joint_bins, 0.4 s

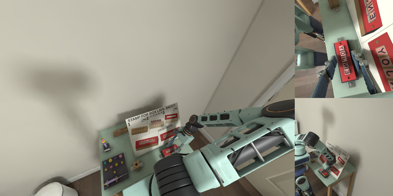R joints -80 -60 -135 125 -39 43 64, 220 -183 57, 0 49 -87, 100 0 0, 48. Torso joints 440. Camera -2 101 787, 71 -31 -63, -40 -92 0

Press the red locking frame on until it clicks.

138 141 142 130 139 141 124 147 128
